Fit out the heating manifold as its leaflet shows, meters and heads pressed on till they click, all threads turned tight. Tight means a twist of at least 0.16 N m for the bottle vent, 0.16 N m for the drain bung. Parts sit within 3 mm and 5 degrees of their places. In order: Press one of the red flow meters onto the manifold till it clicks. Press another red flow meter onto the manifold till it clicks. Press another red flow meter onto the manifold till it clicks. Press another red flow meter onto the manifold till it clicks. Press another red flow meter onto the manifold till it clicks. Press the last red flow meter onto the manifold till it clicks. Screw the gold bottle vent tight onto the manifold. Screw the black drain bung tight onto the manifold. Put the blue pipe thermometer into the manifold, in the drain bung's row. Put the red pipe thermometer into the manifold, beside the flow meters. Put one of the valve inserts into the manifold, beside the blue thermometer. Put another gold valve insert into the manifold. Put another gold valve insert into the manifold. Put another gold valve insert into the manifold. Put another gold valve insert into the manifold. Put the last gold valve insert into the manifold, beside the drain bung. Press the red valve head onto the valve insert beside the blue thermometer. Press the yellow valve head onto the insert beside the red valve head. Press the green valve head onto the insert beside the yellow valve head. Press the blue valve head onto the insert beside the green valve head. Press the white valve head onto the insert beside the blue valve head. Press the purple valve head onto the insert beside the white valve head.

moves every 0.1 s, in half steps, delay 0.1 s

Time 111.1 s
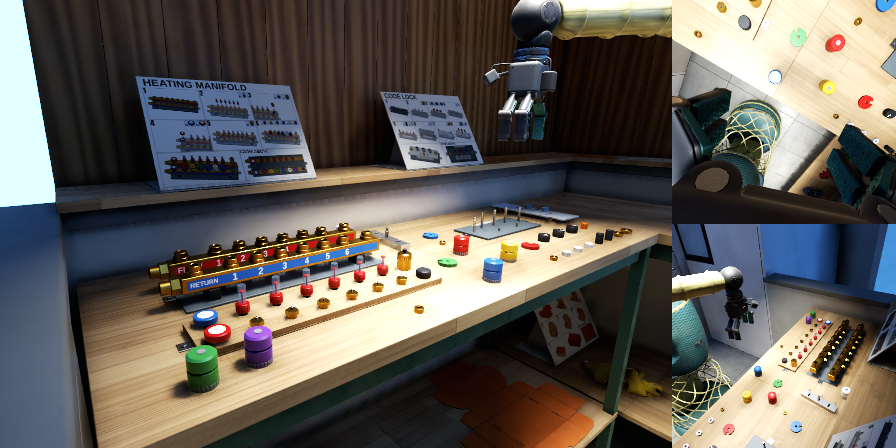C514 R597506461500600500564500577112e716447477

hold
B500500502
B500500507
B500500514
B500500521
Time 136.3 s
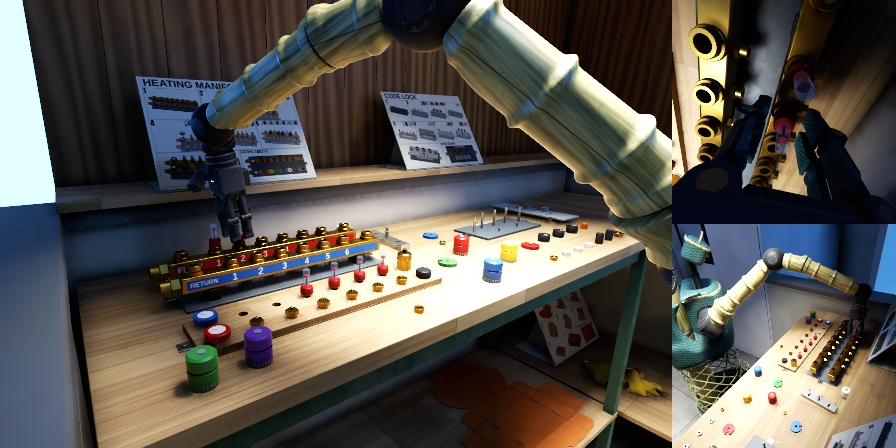C514 R445555463510599509442498581040e532460392

R503508501487500514500
hold
hold
R501498497498500501500
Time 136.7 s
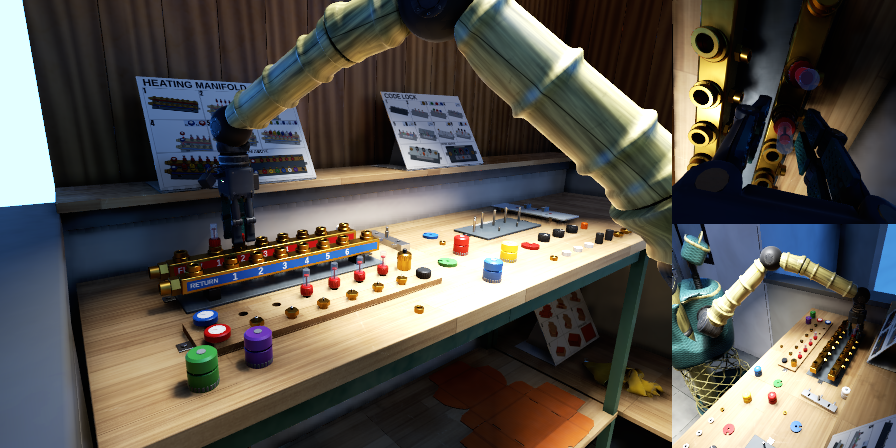C514 R446557464500600500442500581040e537456398

R502498499498500501460
hold
hold
hold
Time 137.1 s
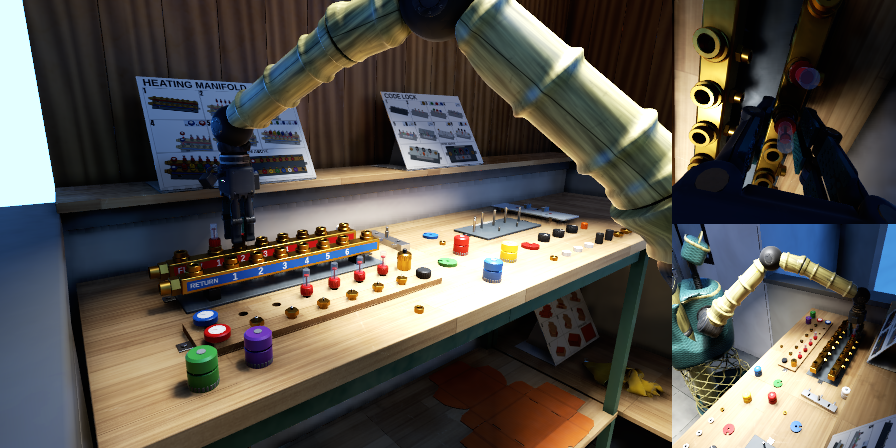C514 R446556464500600500442500581022e537456399

hold
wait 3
R501508497
R502516499e493506495
R502522499
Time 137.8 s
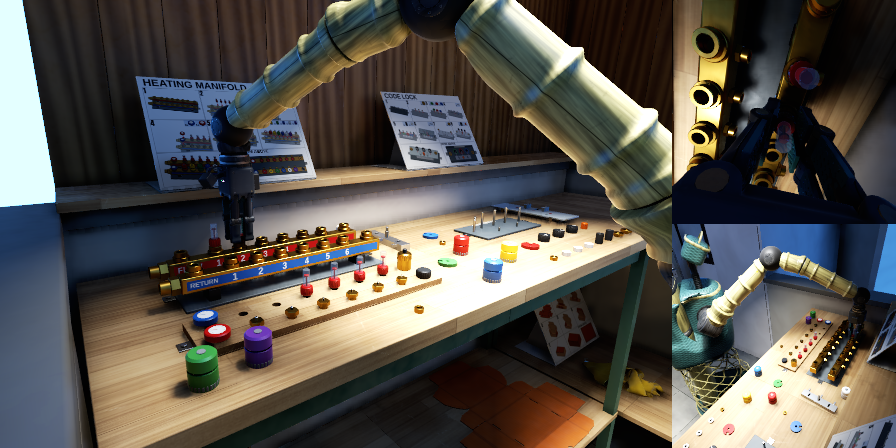C514 R446556464500600500442500581021e537456399

R502528499
R503526498
hold
R502518499
R503506498
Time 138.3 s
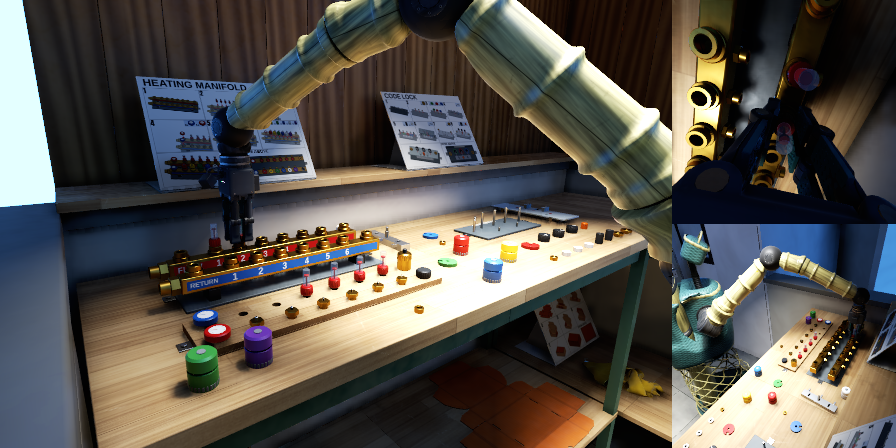C514 R446557464499600500442499581020e536456398

R503498498
R503492498
R503490498
hold
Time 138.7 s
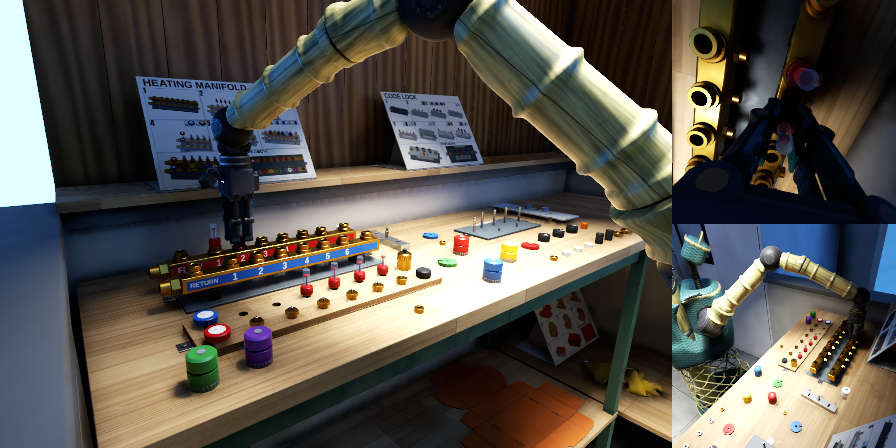C514 R446557464499600500442500581020e537456398

hold
R503490498499500498524
hold
hold
hold
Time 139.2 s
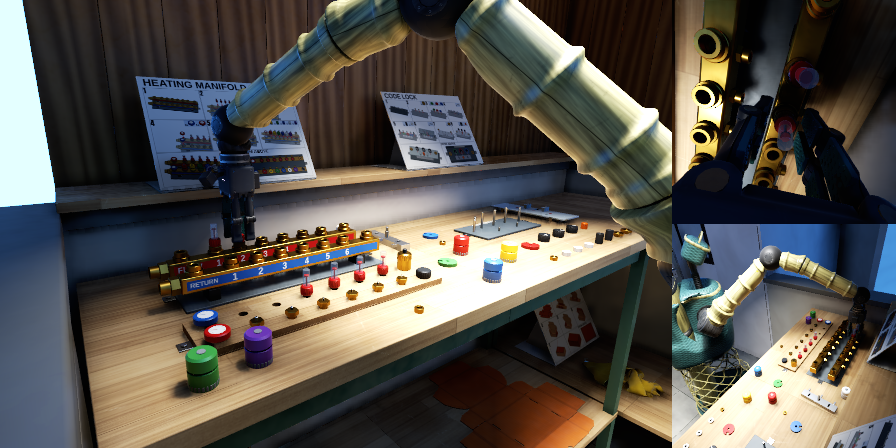C514 R446555464500600500442500581045e537456398

R498488501
R499458498
R504428495
R507408492e523472484
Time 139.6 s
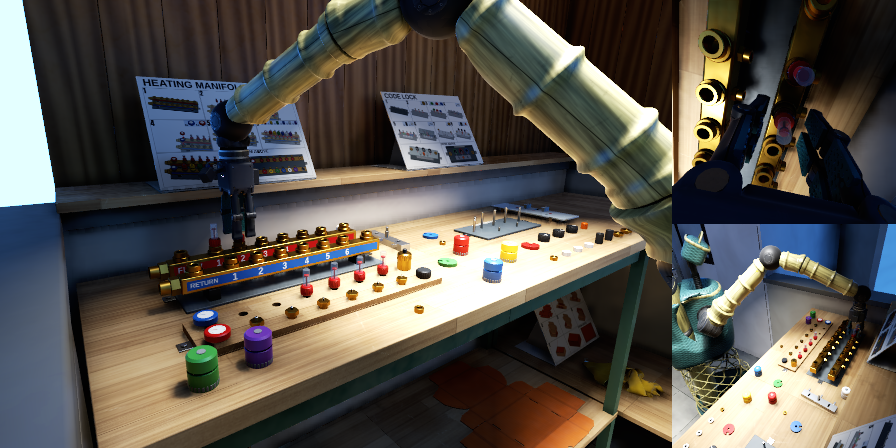C514 R446552464500600499442501581044e538455398

R515402486e528466477
R522404478
R539422463
R558452448
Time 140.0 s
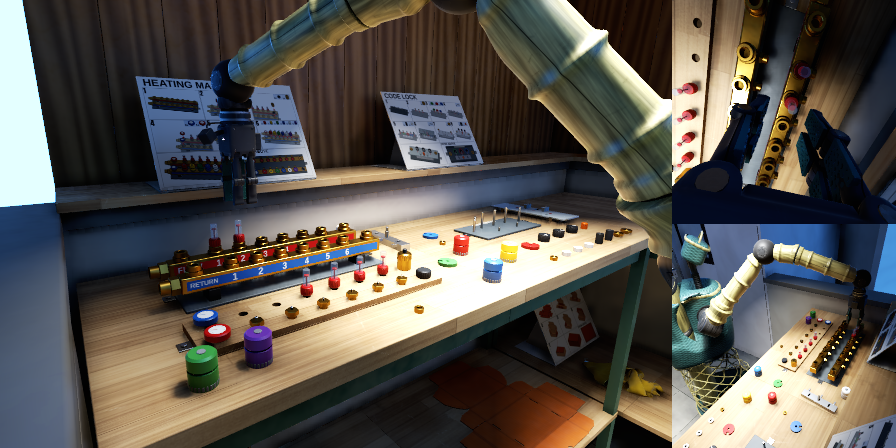C514 R449532461500600500442500581044e545447394

R569486436
R572516433e552456438
R569538436e542466441
R566550438
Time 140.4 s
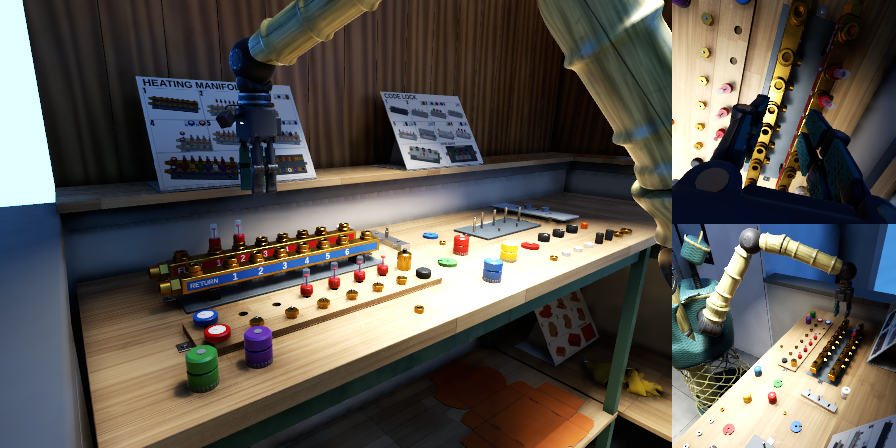C514 R463528449499600500442500581044e557436382

R564556442
R561560446
R556566449
R552574454e507494473
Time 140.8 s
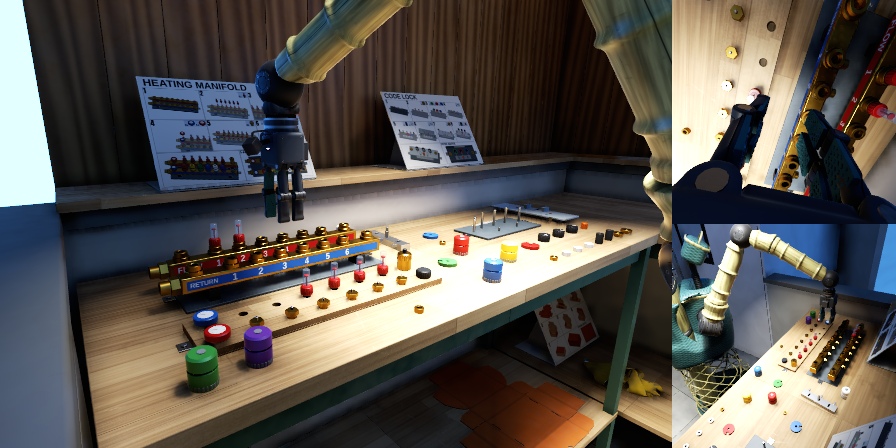C514 R477540437500600500442500581044e565430373

R541582462e493504481
R528586472
R516580484
R509562495
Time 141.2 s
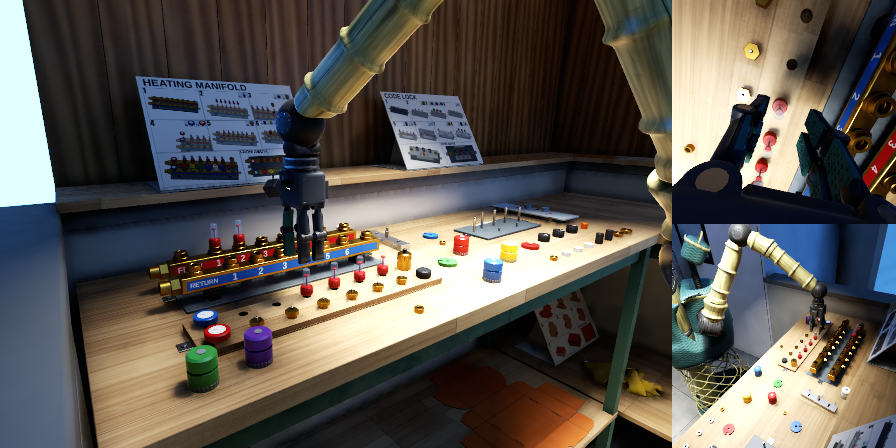C514 R486557428500600500442500581044e564431370

R503538498
R502516496
hold
hold
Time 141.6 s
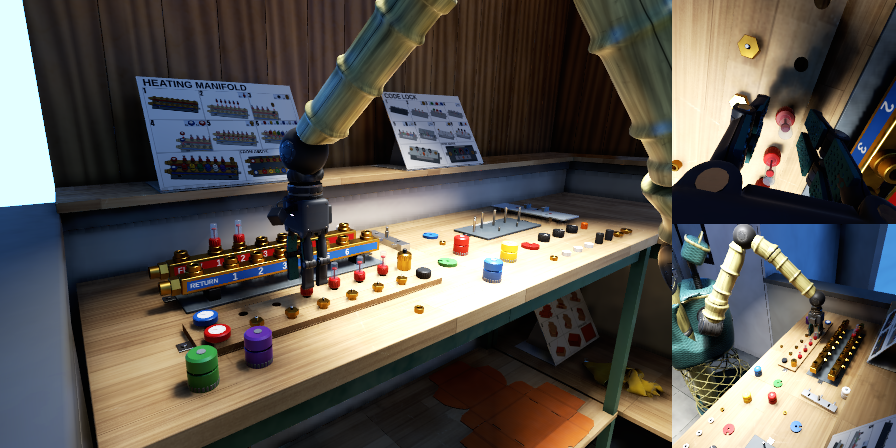C514 R487567428500600500442500581044e561433372

hold
R499508503
R499518503
R499522503
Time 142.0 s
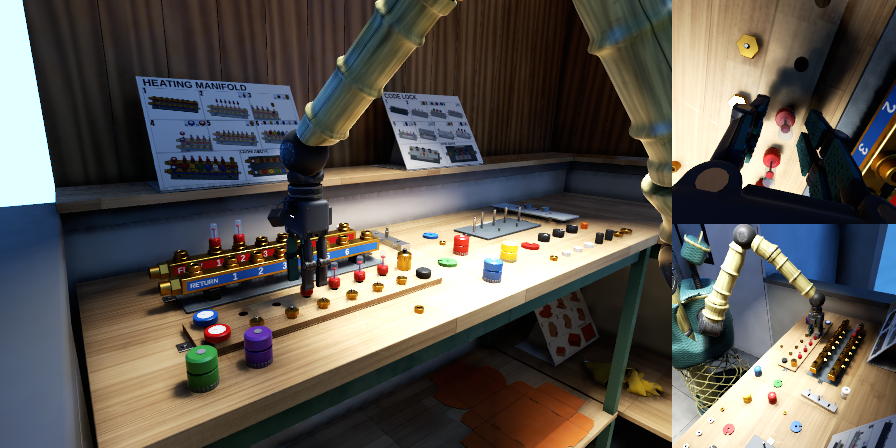C514 R487568428500600500442500581044e560433372

R500520500500500500493
R499512498e490506494
R499506498e493504492
R500504500e498502497
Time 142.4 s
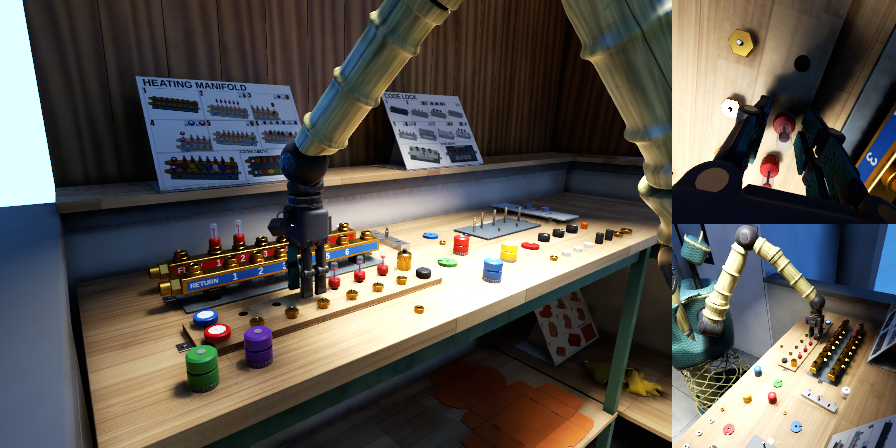C514 R487572428500600499442501581037e558435373

hold
hold
R501498497500500500463
hold
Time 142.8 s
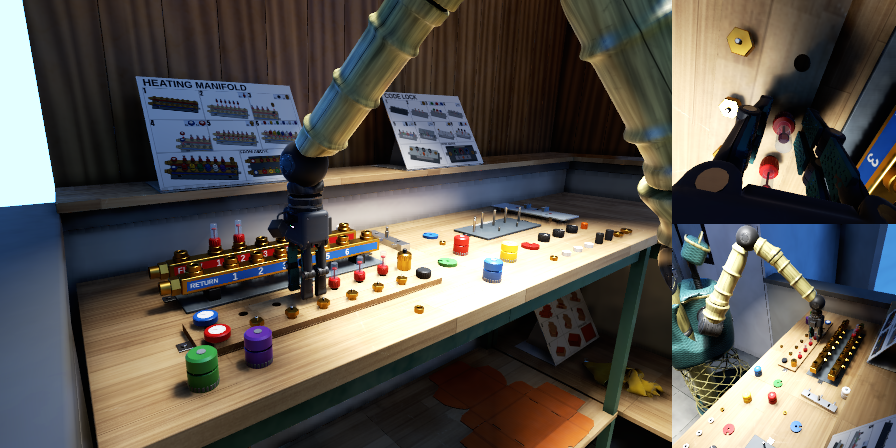C514 R487572428500600499442501581037e557435373

hold
hold
R500496500
R500480500
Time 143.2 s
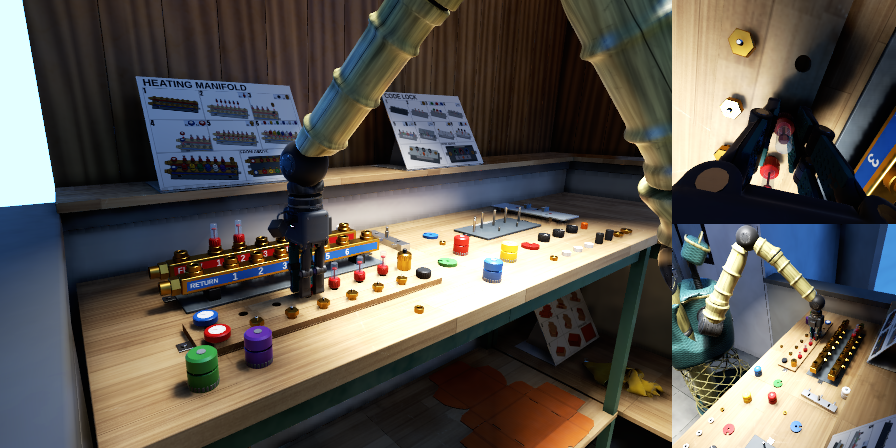C514 R487572428500600499442501581020e558435373

R498460501
R493434511
R483418526
R468424549
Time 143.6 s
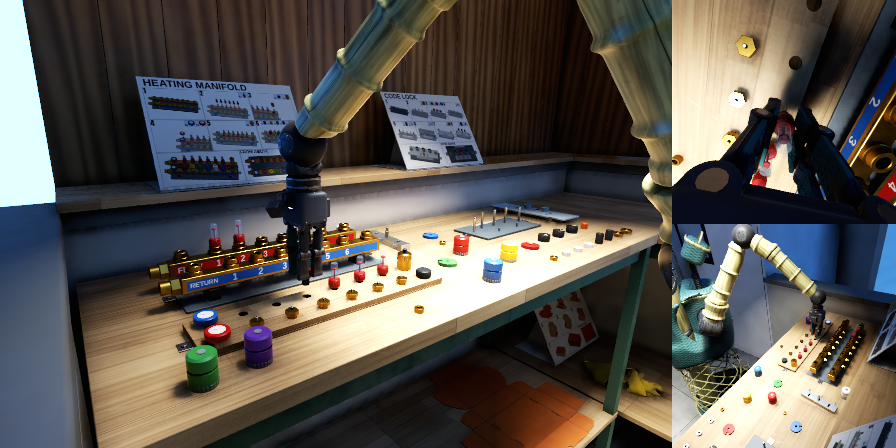C514 R486561430500600500442500581020e561432372

R454440568e483510531
R444460583
R440474588
R441486590
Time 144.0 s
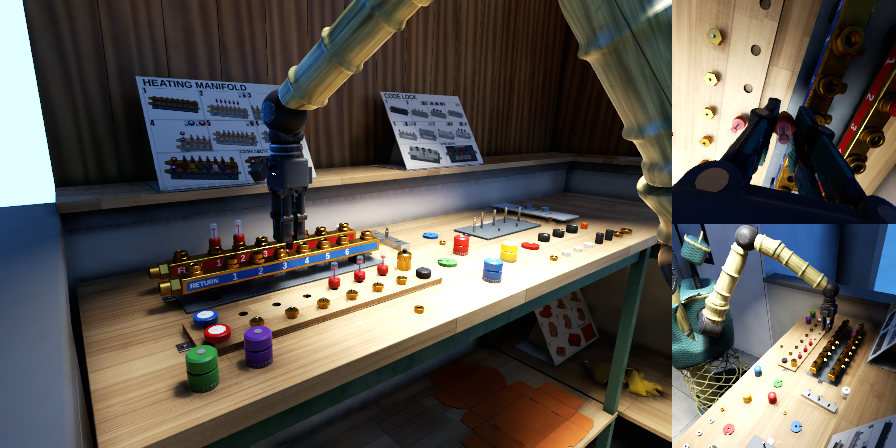C514 R475549445501600499442501581020e559434378

R442494592
R443502589e453548562
R446510582
R456516563
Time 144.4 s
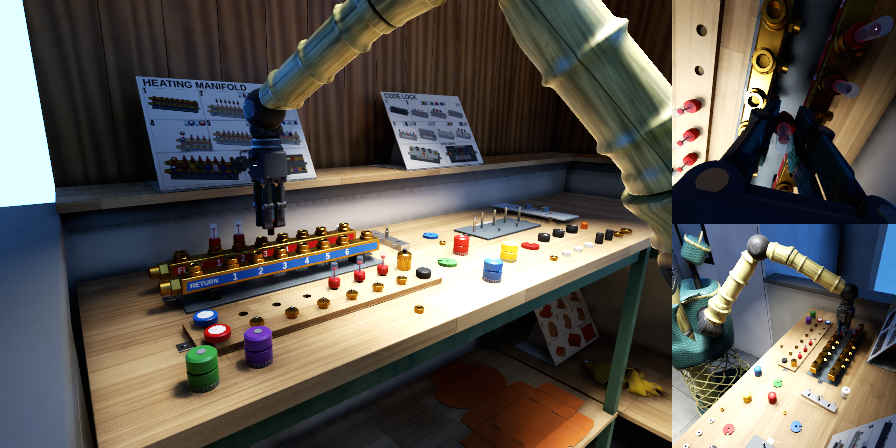C514 R463548464501600499442501581020e550443393

R472516544
R487510521
hold
R501498497503500501500
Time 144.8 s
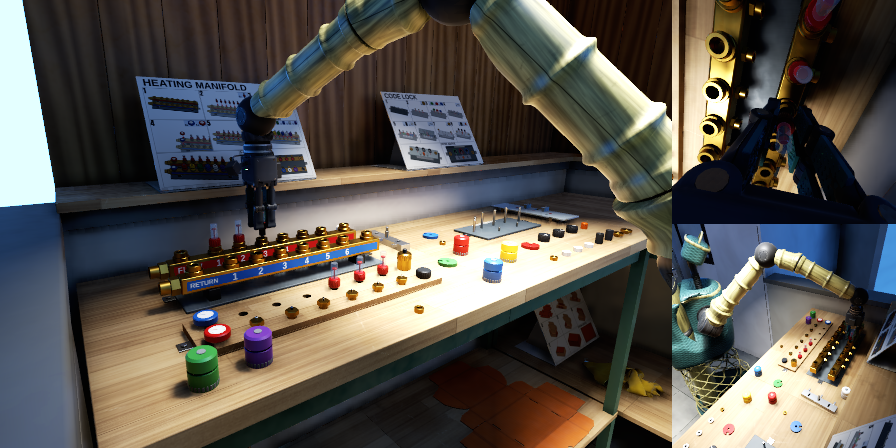C514 R457551472500600499442501581020e544450402

hold
R500500500
R497504499
R497506499
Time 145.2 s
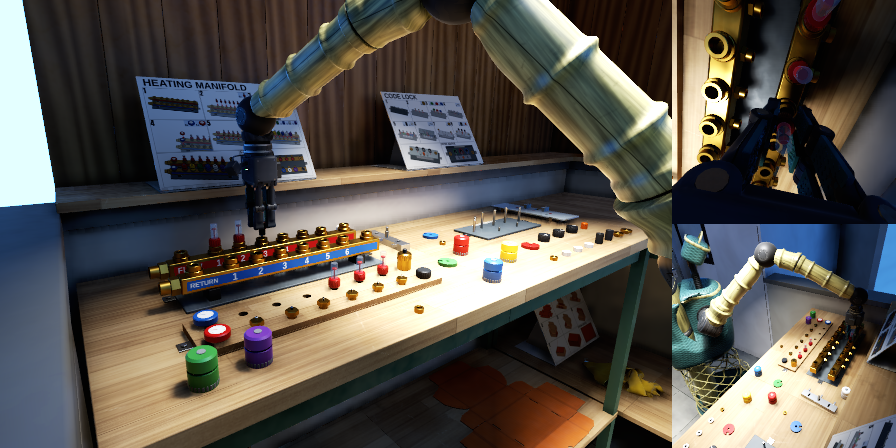C514 R457551472500600500442500581020e544450401

R499510498
R501514497
R501518497
R500520500
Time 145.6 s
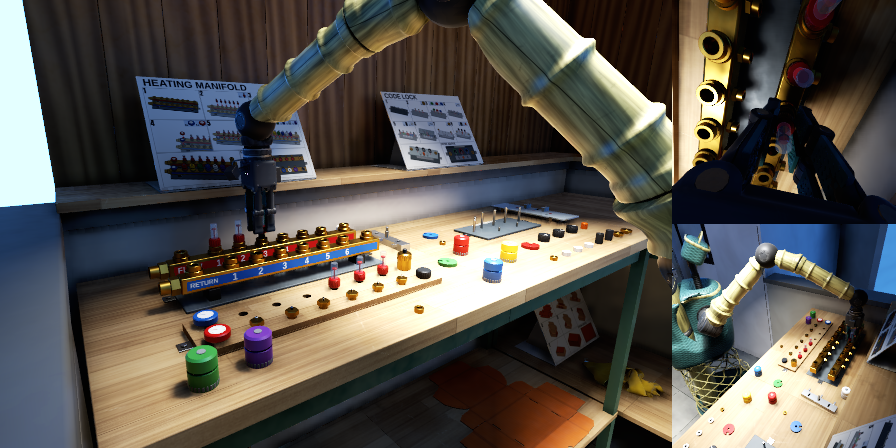C514 R457554472500600500442500581020e543451402

R500522500
R500522500
R499522498
R499526498
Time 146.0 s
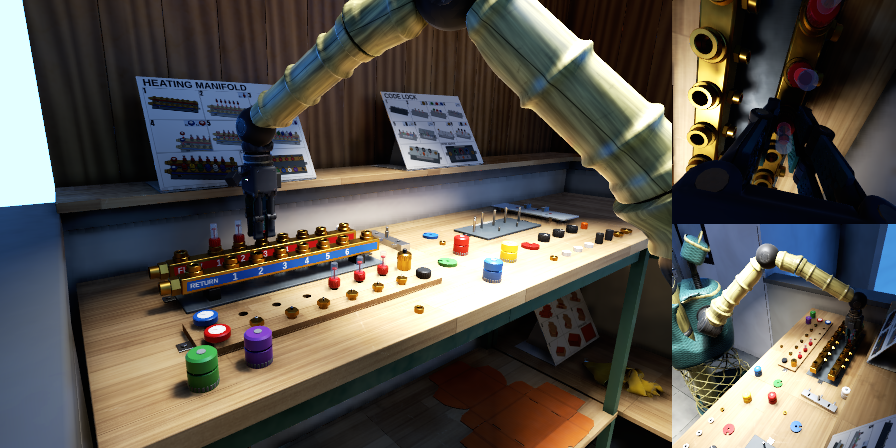C514 R457557472500600500442500581020e542452402

R500528500
hold
R500518500
R500508500
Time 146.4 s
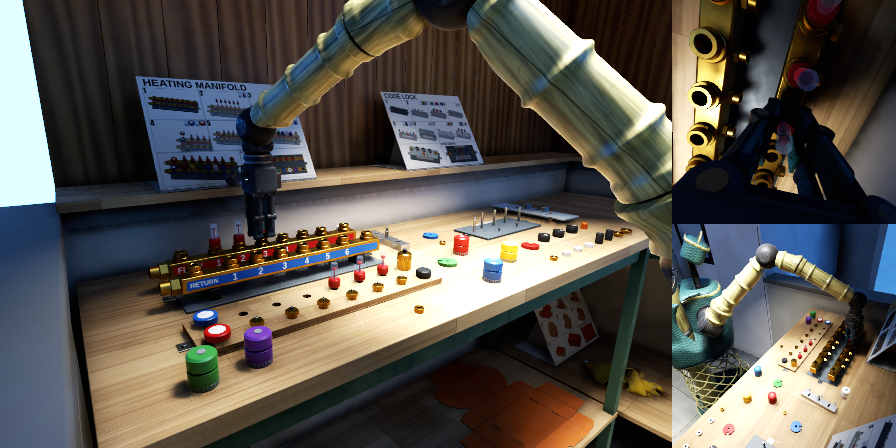C514 R457557472500600501442499581020e542452403

R500500500e497500495
R499494498
hold
hold
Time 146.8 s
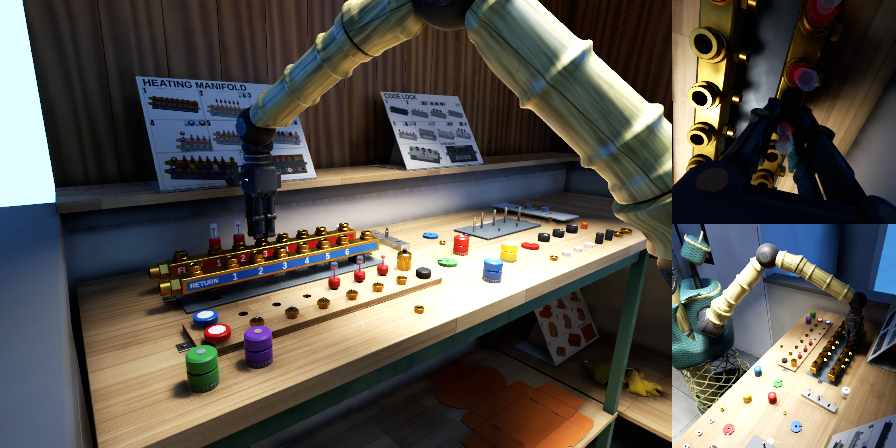C514 R457557472500600500442500581020e542452401

R499492498500500500524
hold
hold
hold
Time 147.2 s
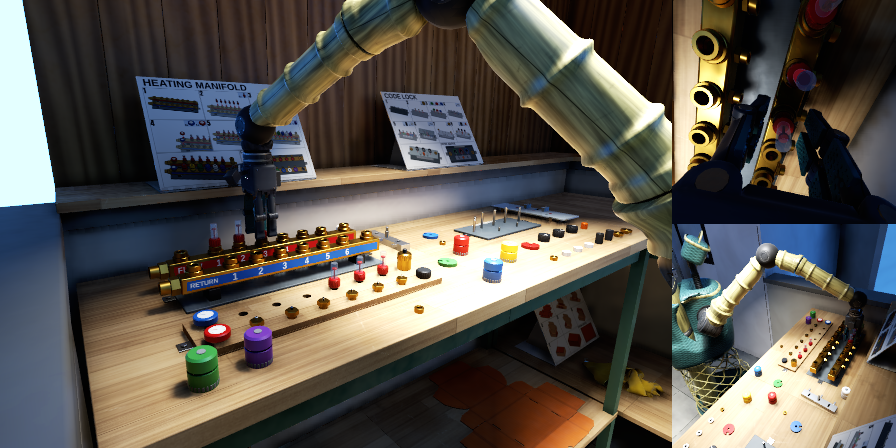C514 R457556472500600500442499581045e542451401

R500486500
R502456499
R505426497
R509404492e528472484
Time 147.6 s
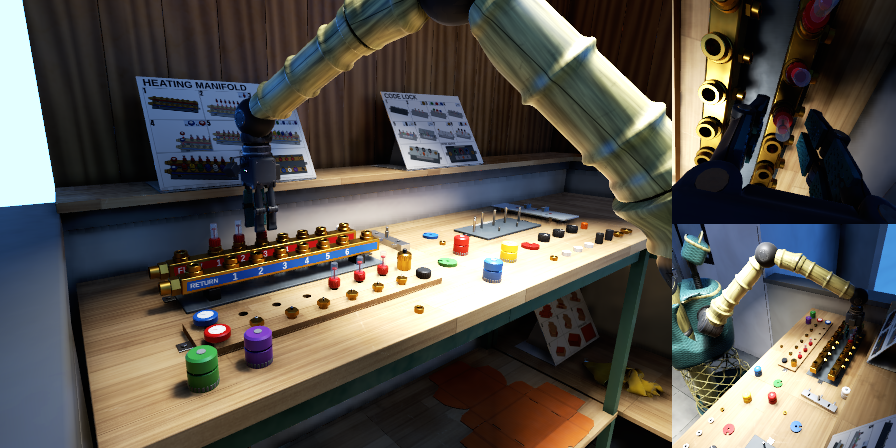C514 R457550472500600500442500581044e543450401

R517398485e533466476
R525400476e541458471
R543420463e550452462
R564446447e558446448
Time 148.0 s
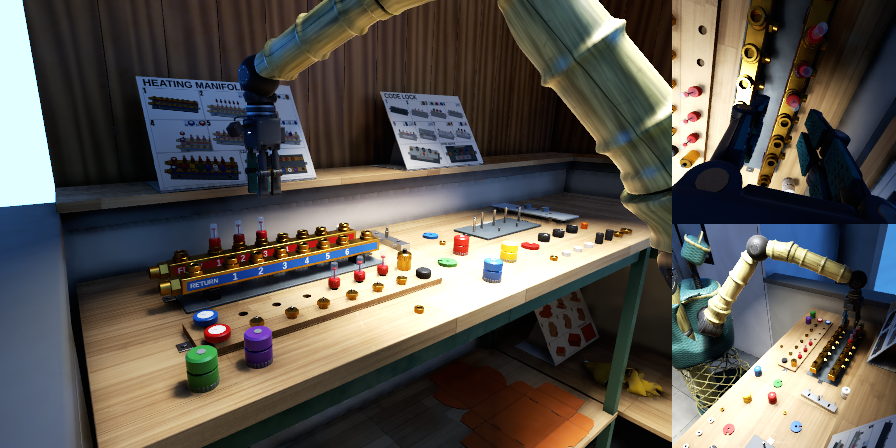C514 R461529468500600500442499581044e551442396

R576478435e561448441
R579506433e558454441
R578530436e551462445
R575544438e545470451
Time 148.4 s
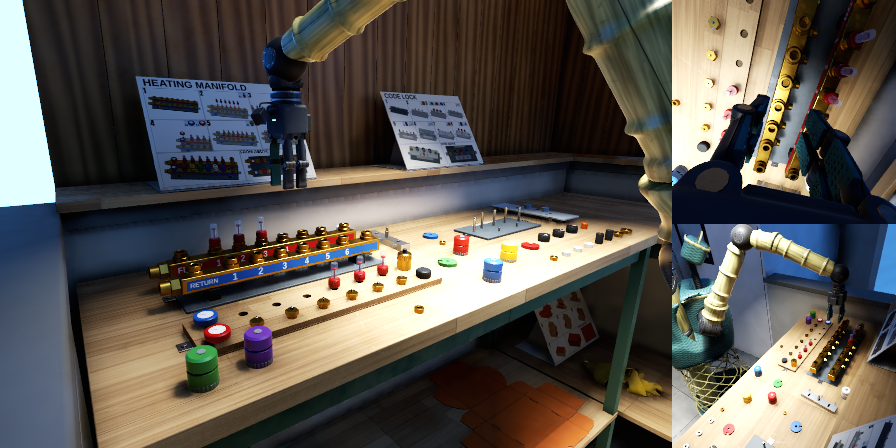C514 R478526455499600501442499581044e565431384

R571554440e538478457
R567564445e528484465
R558574452e516490477
R549584460e502498487
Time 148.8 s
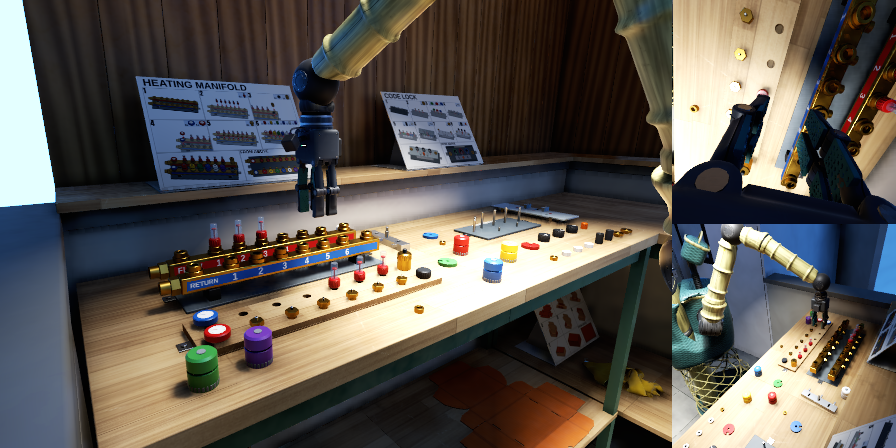C514 R494541442500600501442499581044e574425374

R536590470e487506501
R523594480e474514515
R512588488e468518521
R505570497e468518521
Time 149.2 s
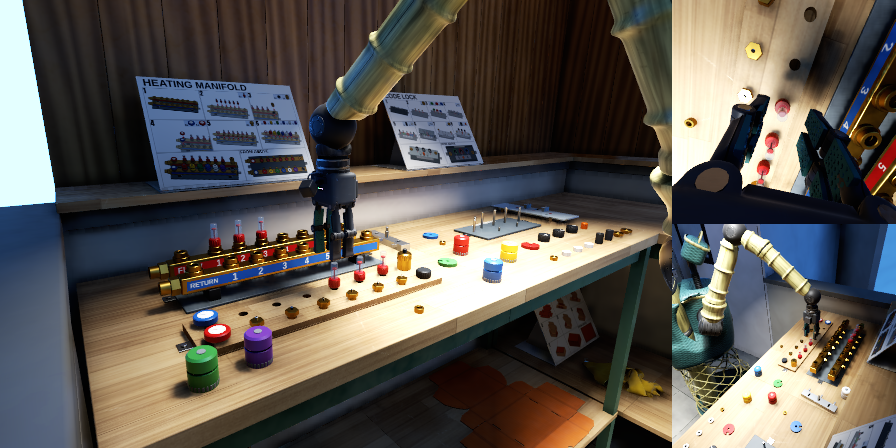C514 R500559437500600500442500581044e571426374

R503544498e480512517
Re491506508
hold
hold
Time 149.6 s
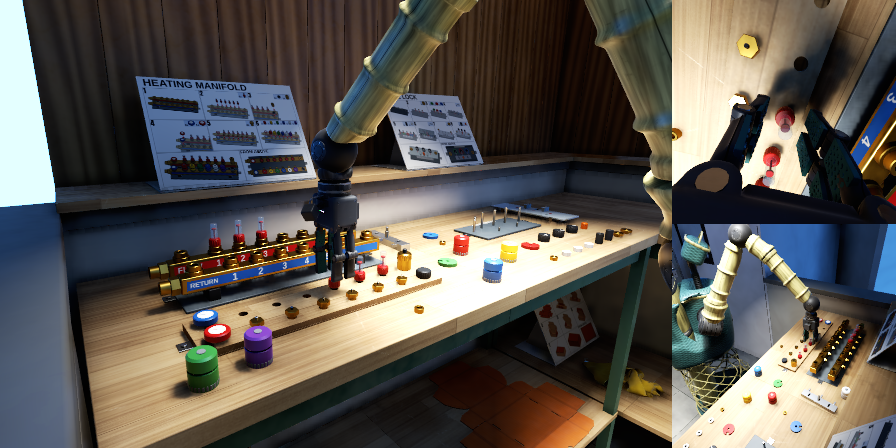C514 R500567437500600500442500582044e567429378

hold
R500510500
R498518501
R498520501
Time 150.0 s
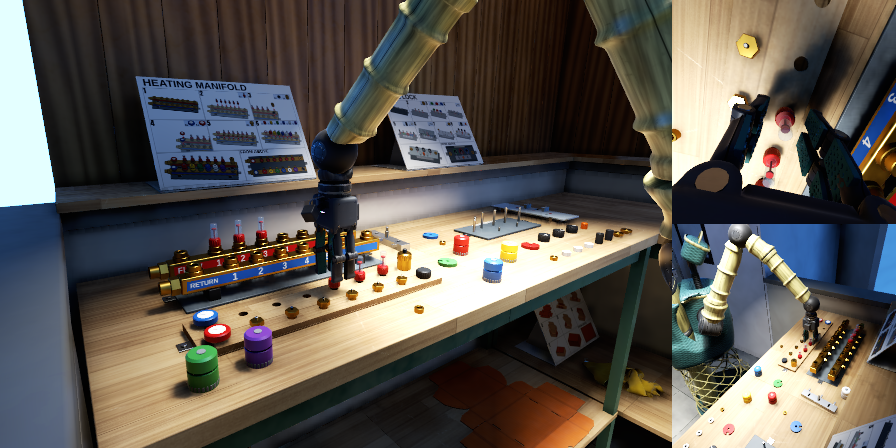C514 R500568437500600500442500581044e566429378

R500518500500500500493
R502514499
R500508500
hold
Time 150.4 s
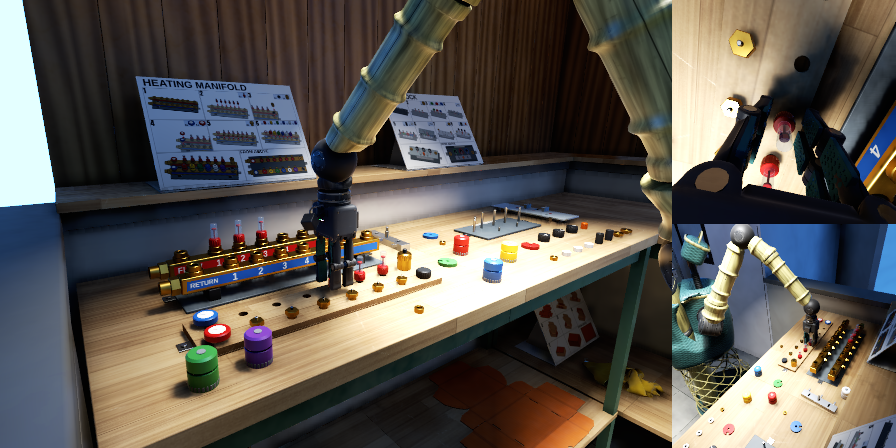C514 R500572437500600500442500581037e564431380

hold
R502500499500500500463
hold
hold
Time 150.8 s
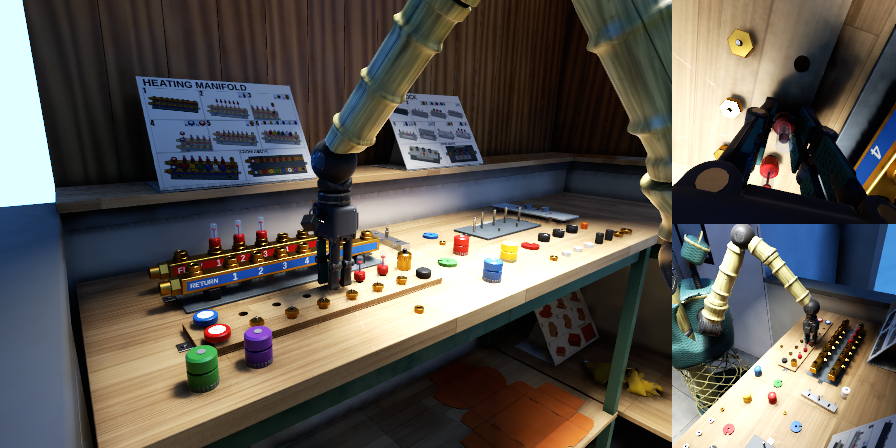C514 R500572437500600500442500581021e564431380

hold
R500496500
R500480500
R498458501
R492434509e524486481
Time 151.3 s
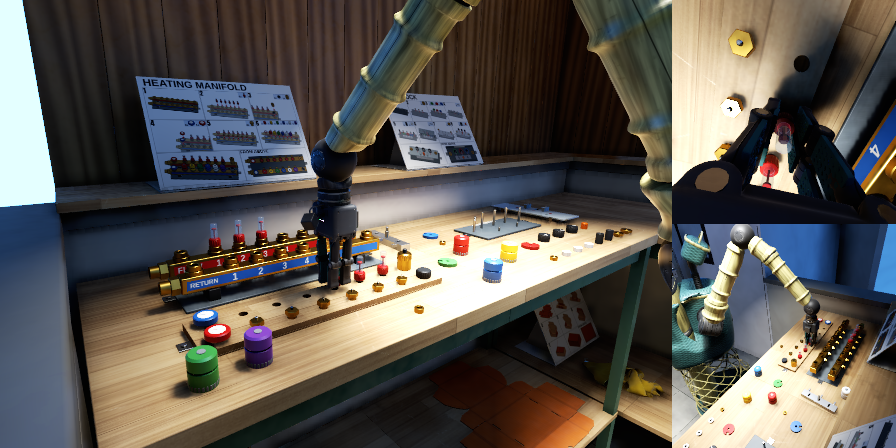C514 R500571438500600500442500581020e565430379

R482418524e521488488
R464424546e505498509
R451440568e484510532
R441460581e468522549
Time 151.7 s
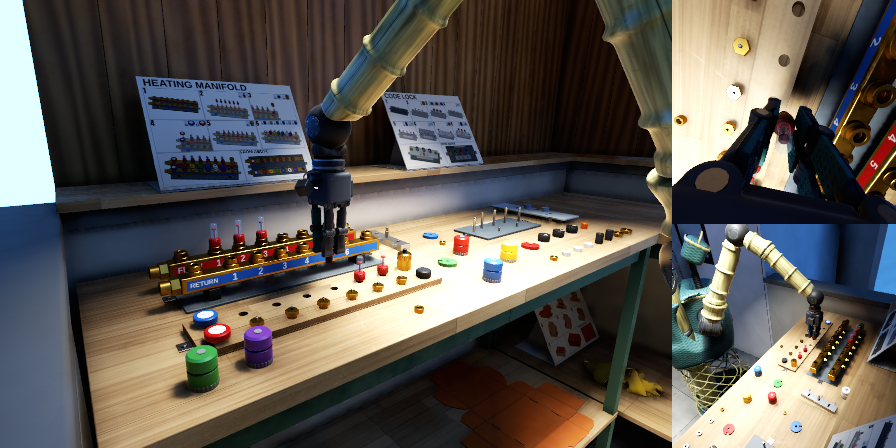C514 R496555443500600500442500581020e569428378

R436474586e460530558
R436486586e456538563
R436496588e453542567
R439506586e452548565
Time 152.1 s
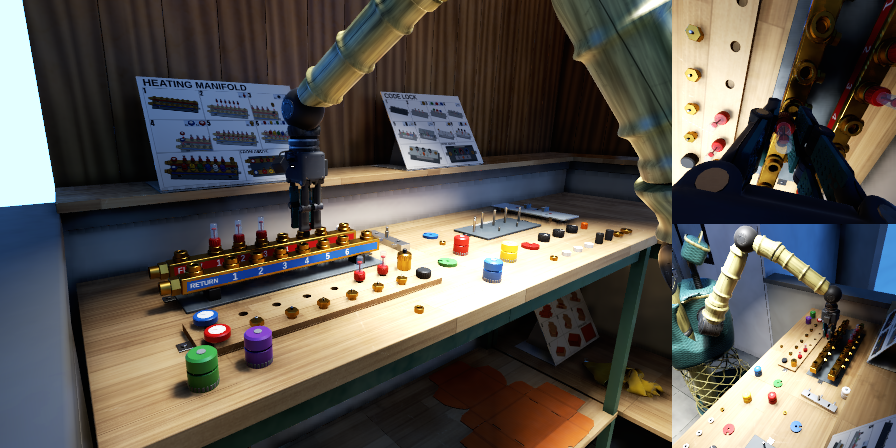C514 R483548461501600500442501581020e561434390

R442510580e455548561
R455514561e464542549
R469516541e474532536
R486512520e488518519
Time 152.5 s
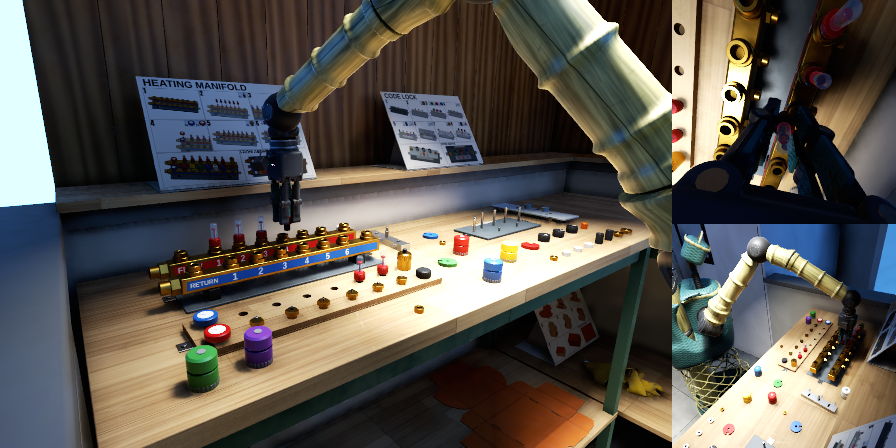C514 R470550477501600500442501581020e551444403

R496504505e496504505
Re499500498
hold
hold
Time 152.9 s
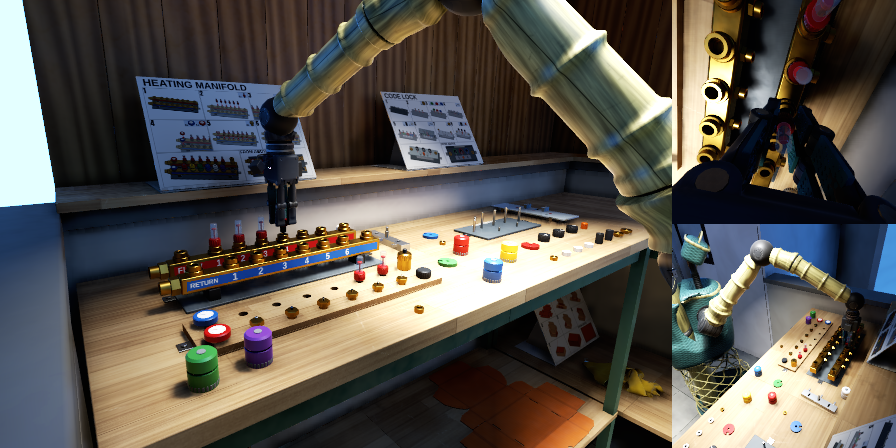C514 R468551480500600500442500581020e549446405

hold
R499502498
R497506499
R497512499
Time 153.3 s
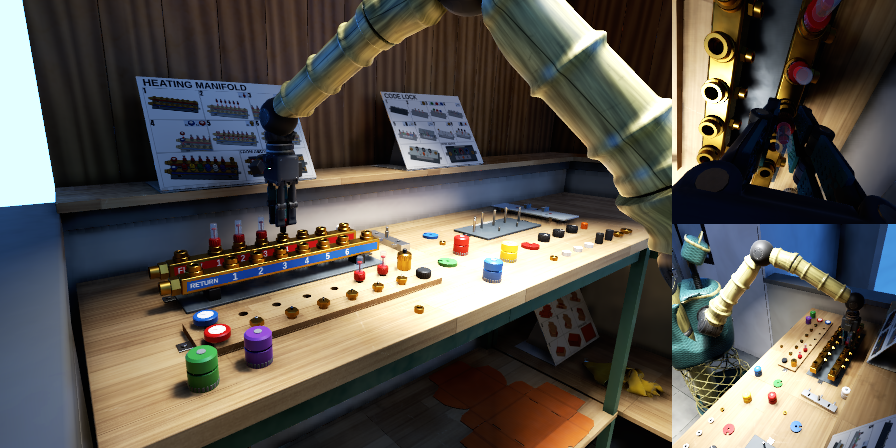C514 R468551480500600500442500581020e549446405

R500514500
R502518499
R500524500
R500524500
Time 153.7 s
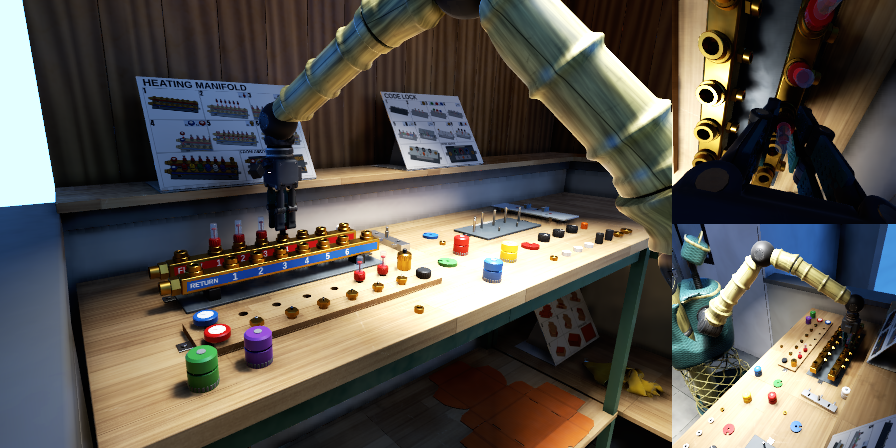C514 R468555480500600500442500581020e548448406

R502520499
R500524500
R500528500
R500530500
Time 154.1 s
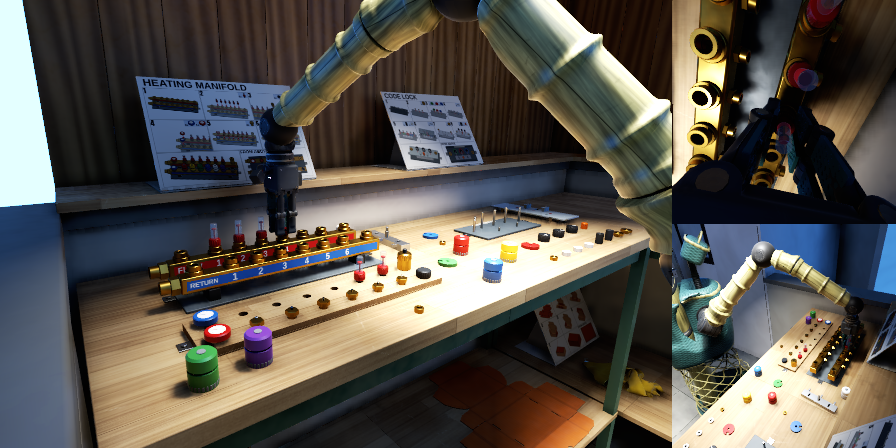C514 R468557480500600501442499581020e548448406

hold
R500520500
R500510500
R500502500
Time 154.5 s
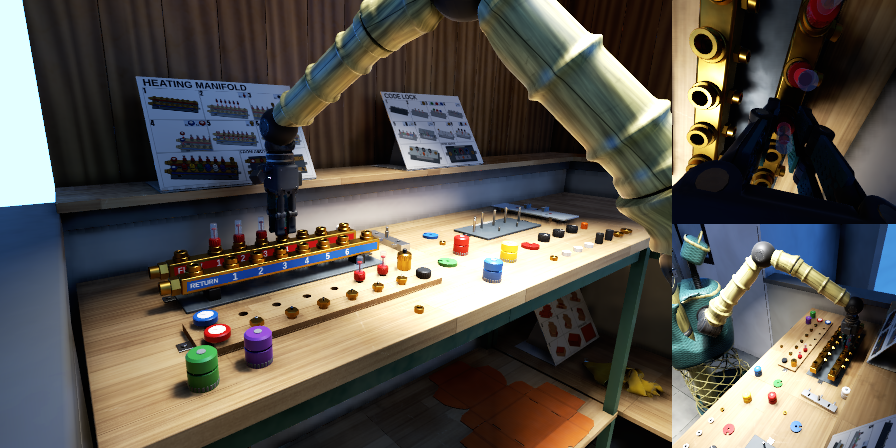C514 R468557480500600501442499581020e548448406

R500496500
hold
R499494498
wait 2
R500494500498500501524
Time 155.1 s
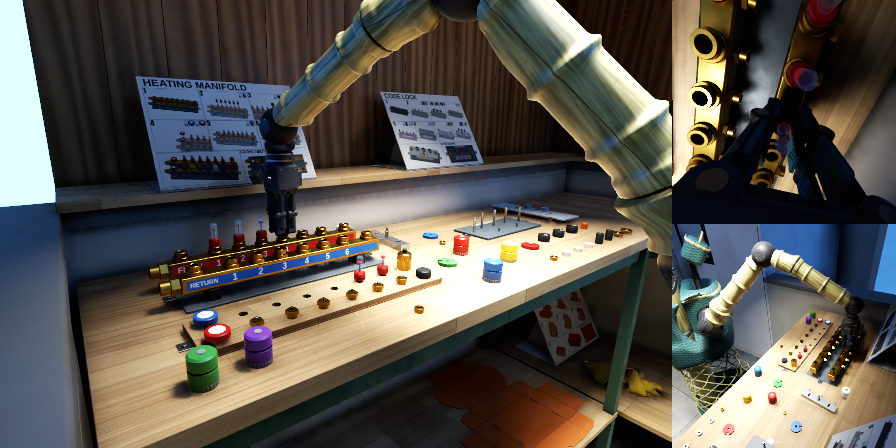C514 R468557480500600501442499581020e548448406

hold
hold
hold
R501486497
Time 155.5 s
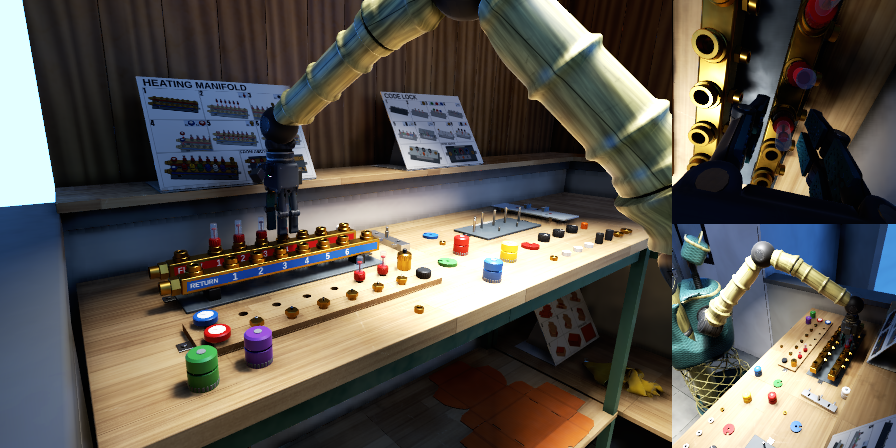C514 R468556480499600500442500581045e549448407

R501456497e505490485
R504424495
R507404492
R517396485
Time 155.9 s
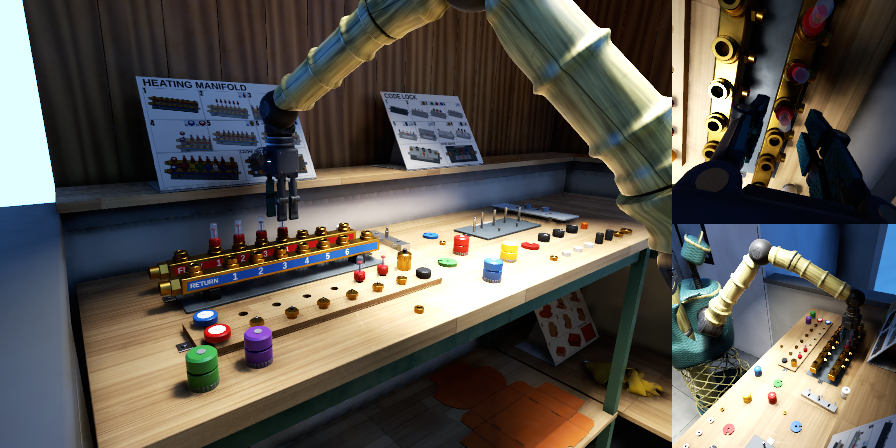C514 R468545480499600500442500581044e551445404

R529400478
R546420464e548454456
R566448450
R579478440
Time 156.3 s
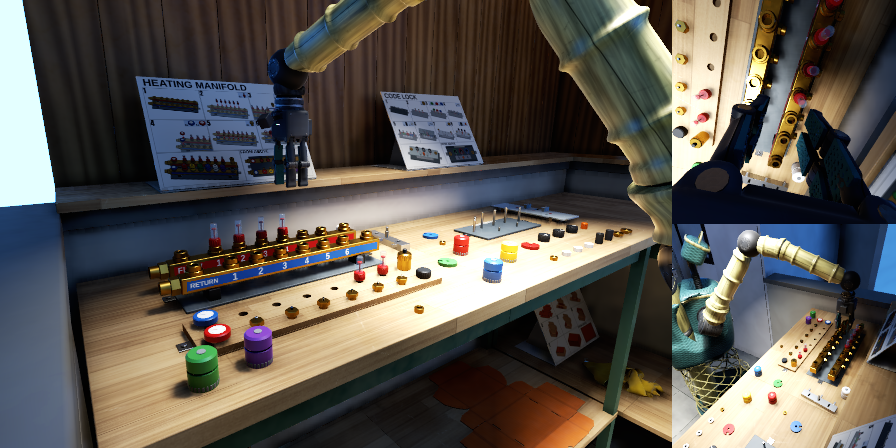C514 R476526474499600500442499581044e561436398

R584506437
R581530437e548466444
R578544439
R572554442
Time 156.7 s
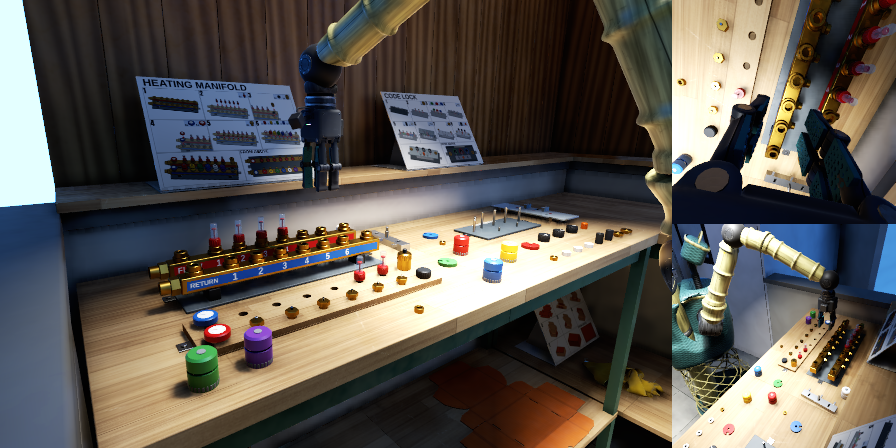C514 R494529461499600500442499581044e574426386

R569562448
R562574455
R551586461e499500491
R538592471
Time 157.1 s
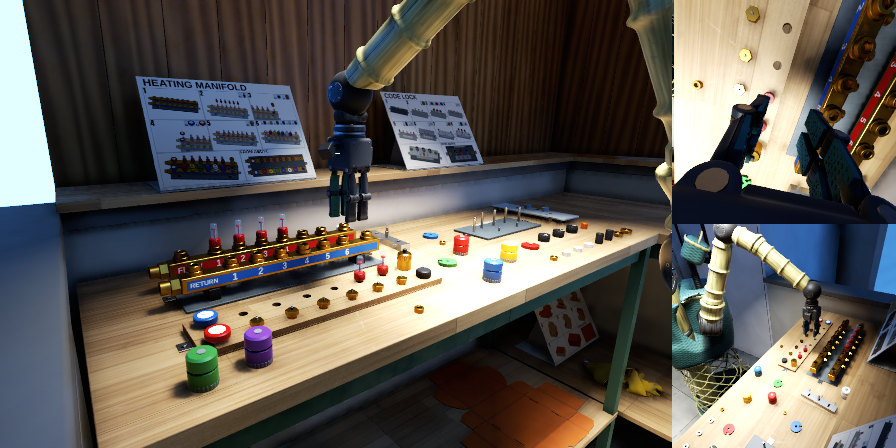C514 R508544450499600500442499581044e582422379

R524594481
R513588490
R507570496
R503542498e475514512
